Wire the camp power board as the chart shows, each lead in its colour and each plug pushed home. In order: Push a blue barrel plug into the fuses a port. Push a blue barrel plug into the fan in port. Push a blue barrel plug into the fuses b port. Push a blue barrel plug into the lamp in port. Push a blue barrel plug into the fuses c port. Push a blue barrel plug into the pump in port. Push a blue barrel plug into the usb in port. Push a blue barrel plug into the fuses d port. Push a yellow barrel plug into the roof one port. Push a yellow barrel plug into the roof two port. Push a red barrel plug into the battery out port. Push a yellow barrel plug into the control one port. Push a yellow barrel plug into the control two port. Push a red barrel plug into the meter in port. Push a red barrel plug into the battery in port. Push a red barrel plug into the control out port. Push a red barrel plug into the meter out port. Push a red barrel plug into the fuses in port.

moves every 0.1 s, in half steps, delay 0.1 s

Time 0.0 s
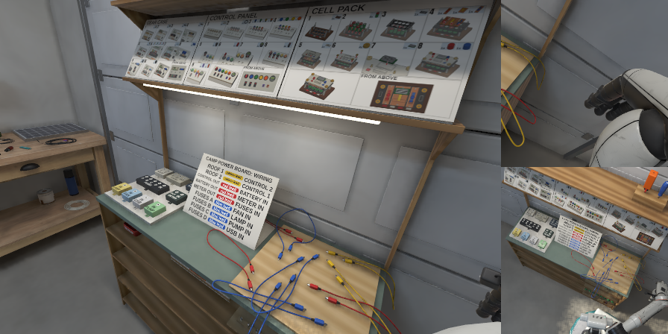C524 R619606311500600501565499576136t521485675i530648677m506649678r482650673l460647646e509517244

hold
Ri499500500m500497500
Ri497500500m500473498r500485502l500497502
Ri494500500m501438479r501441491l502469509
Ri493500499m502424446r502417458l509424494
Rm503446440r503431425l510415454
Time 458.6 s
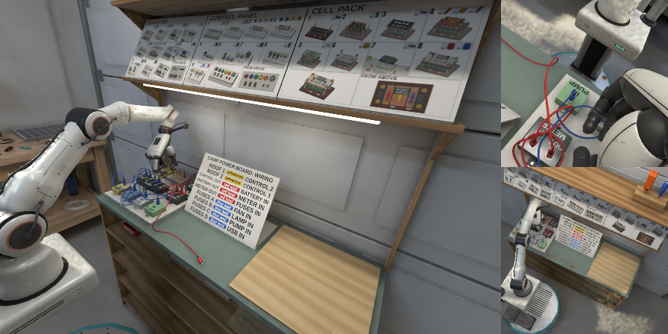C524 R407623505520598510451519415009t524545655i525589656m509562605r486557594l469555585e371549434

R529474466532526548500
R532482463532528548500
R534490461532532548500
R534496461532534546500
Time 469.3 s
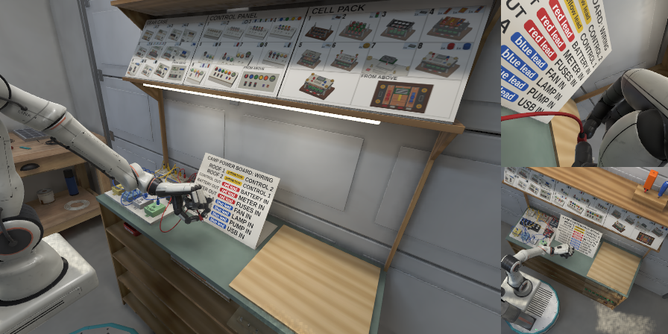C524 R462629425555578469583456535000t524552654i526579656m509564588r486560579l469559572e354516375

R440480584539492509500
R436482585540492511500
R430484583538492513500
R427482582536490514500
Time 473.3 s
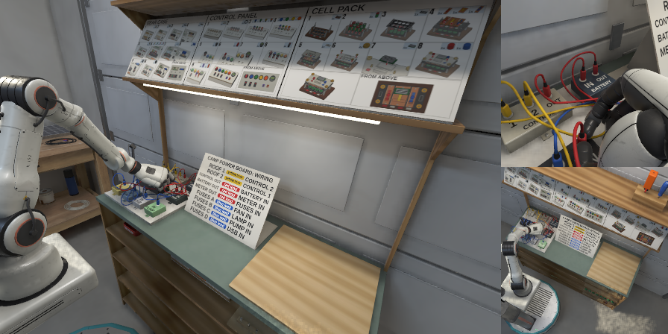C524 R394649520501583555600499499000t524552654i527579656m509564588r485561579l469559572e353525408

Rt502513495i502488494
Rt502515494i503486493
Rt502516493i502485492
R500510500t502517493i502484492
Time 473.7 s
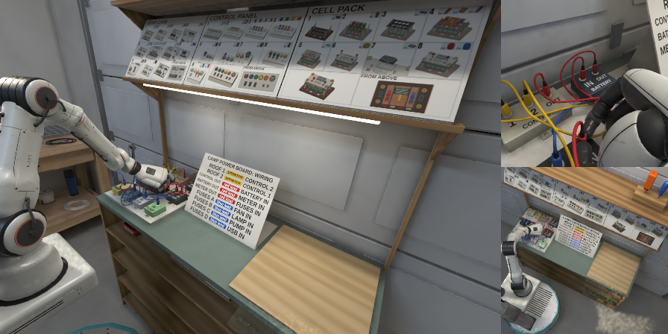C524 R394649520501583555600499499000t524552654i527579656m509564588r485561579l469559572e353525409

R500516500
R500526498
R500528498
R500522498
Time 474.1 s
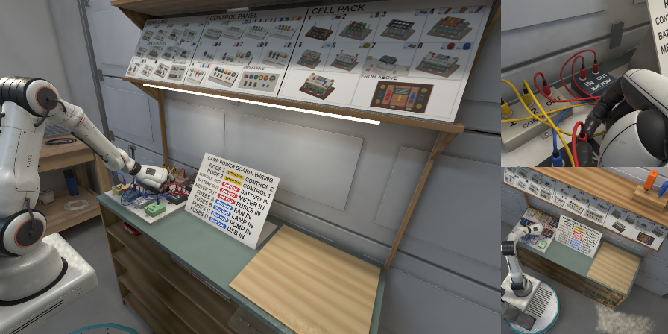C524 R394650520501583556600499499000t524552654i526579656m509564588r485561579l469559572e353526410

R501520498
hold
R500512498
R500506498
R500504498
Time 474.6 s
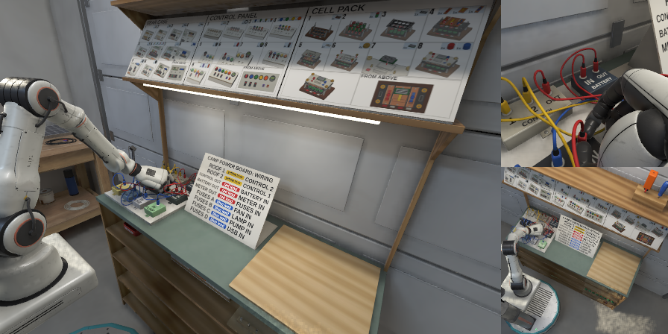C524 R394651520501583556600499499000t524552654i526579656m509564588r485561579l469559572e353526410

hold
hold
R501498498
hold
hold
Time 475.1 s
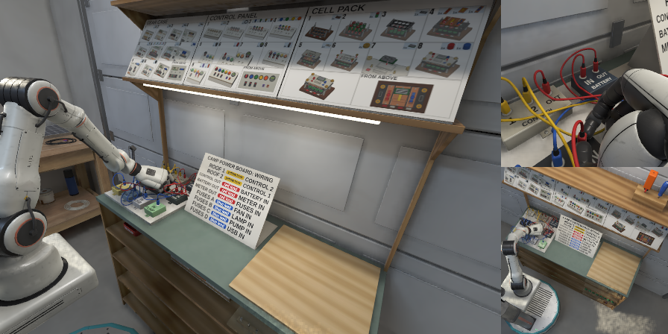C524 R394650520501583555600499499000t524552654i526579657m509564588r485561579l469559572e353526409

hold
R501502498t502516492i503485491m500500501r500500501l500500501
R501506498t502508496i502493495m500499506r500500504l500500503
R501506496t501498499i500504498m500499508r501497511l502496506
R501504496t500493501i499509500m499498509r500498507l502496510
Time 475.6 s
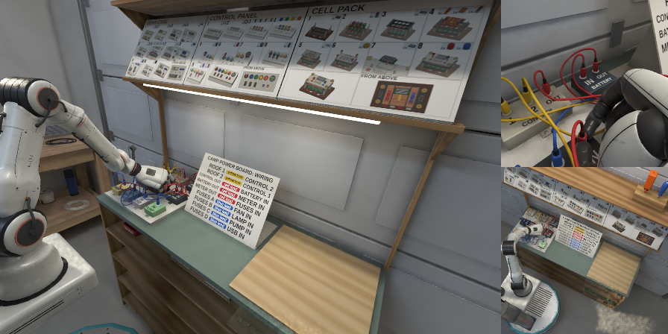C524 R394651520501583555600499499000t525552654i526580656m509563592r485560582l468559574e353526410

R501502494t499492501i498510501m499499505r500499505l501498505
R502496491i498508502m500500503r500499505l500500503
R501488479502500500500t500498500i499507502m500500503r500499506l500500503
R500474467i499504501m500500503r500499507
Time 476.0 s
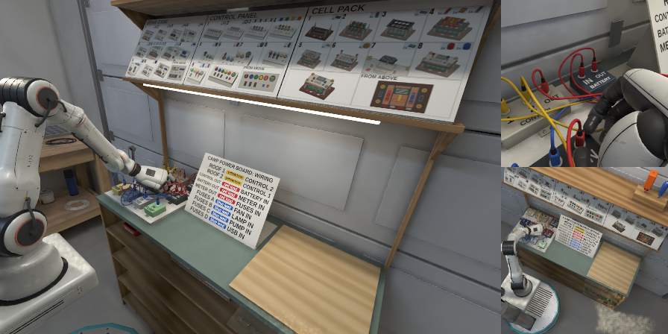C524 R394651519501583555600499499010t524544655i525590657m509562599r486558591l469556581e353526409

R497448464500492490500t500501500i500499500m500500503r500499506
R496428468497484478500m500500503l501500501
R497426478490474465500i500497499m500500503r500500499
R497438486483468457500m500500503
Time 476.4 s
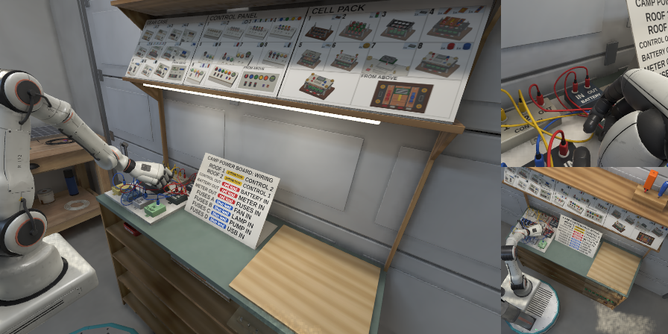C524 R393639512507584555599488507010t524545655i524590657m509562603r486556598l470555584e351521398

R494444491480468453500r500500497
R492444492482470451500i500499500r500500498
R493448487482470451500
R490452484479470449500
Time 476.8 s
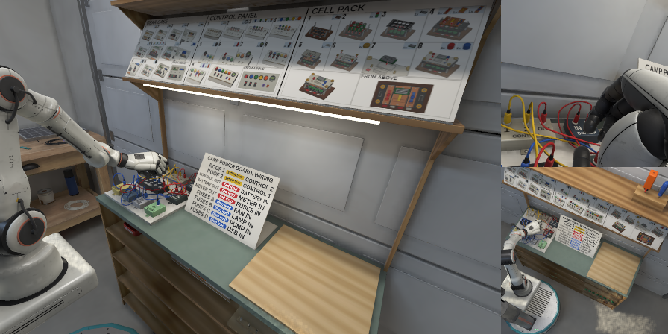C524 R393627509525585546584457533009t524545655i525589657m509561605r486556595l470555584e350518389

R489458474480474451500
R488468468480476453500
R490482467482478461500
R491492471484484469500
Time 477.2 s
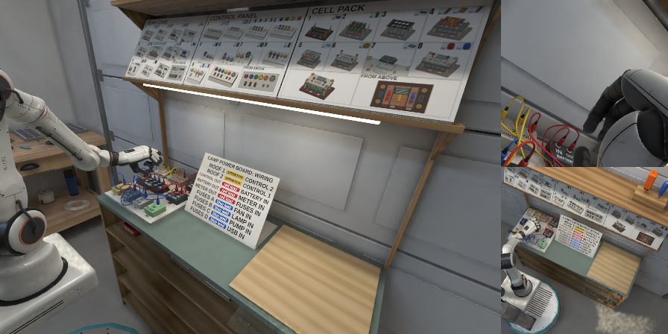C524 R392619503547578540556438555009t524545654i525589657m509561605r486557594l470555584e349517382

R496498483492492483500
R499500494
hold
R502498500500500500500
R500498498498500499500
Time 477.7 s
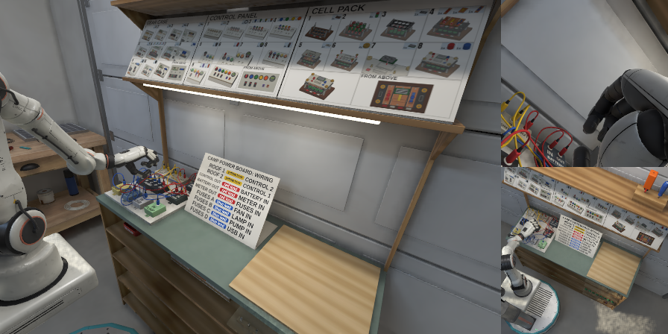C524 R391618501553575539546436561009t524545654i525589657m509561605r486557594l470555584e349517379

R488492493494498493500
R476484485489496488500
R464476478484496483500
R457472477480496478500
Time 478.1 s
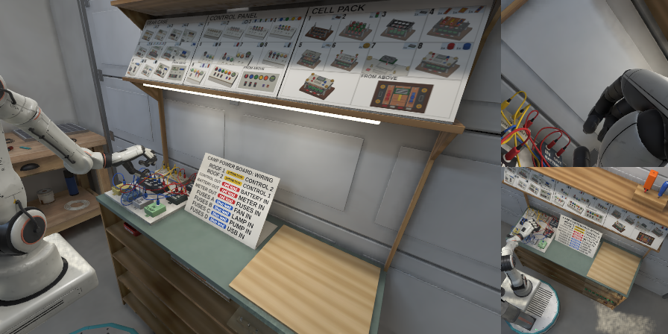C524 R388616499556574536542436565009t524545654i525589657m509561605r486557594l470555584e348516377

R453472476478496477500
R455474476476496479500
R455472476475496481500
R455472476473498482500
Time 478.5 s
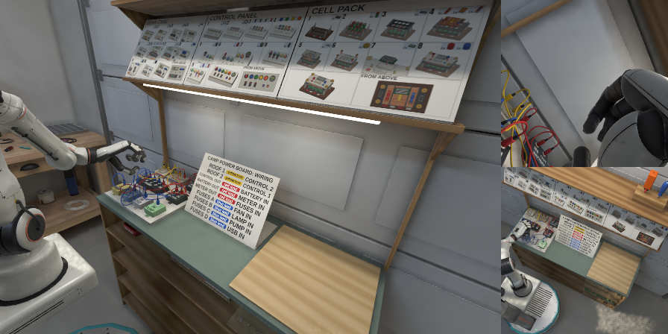C524 R379610493568568527529441576009t524545654i525589657m509561605r486557594l470555584e348516372

R455472474473498482500
R455472476471496484500
R455472476470496485500
R455472476470496485500
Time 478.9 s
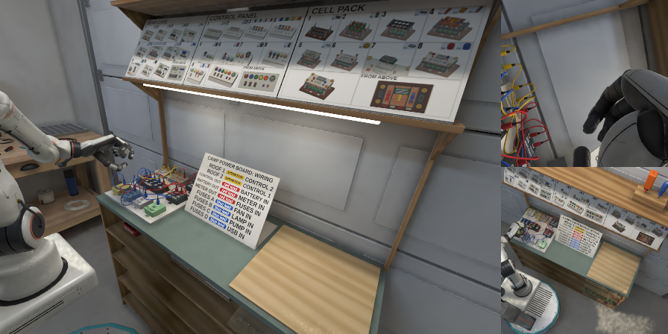C524 R369604487576562516519454587009t524545654i525589657m509561605r486557594l470555584e349516368

R455470476470496487500
R457470475469498489500
R459472477469496489500
R460474479469496491500
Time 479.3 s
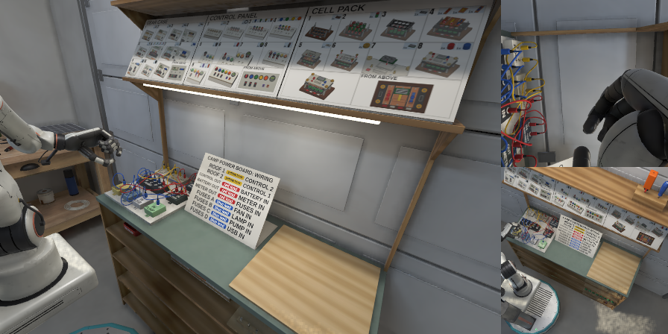C524 R359598481583556506512473596009t524545654i525589657m509561605r486557594l470555584e350516366

R467478481471496493500
R473484484478498495500
R487490491487500499500
hold
